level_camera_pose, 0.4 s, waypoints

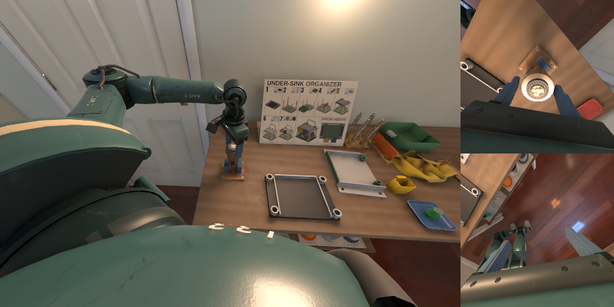R 462 249 -72, 0 100 0, 79 0 -62, 110. L 12 403 405, 1 100 -1, -45 1 89, 69. Base. Head 38 47. Camera 546, 0 73 68, 100 0 0
R615562232500600500579500438110 L503601351501600499455501589069 B500500500 E500500

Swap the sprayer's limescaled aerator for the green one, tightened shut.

L503601351500600499455501589031
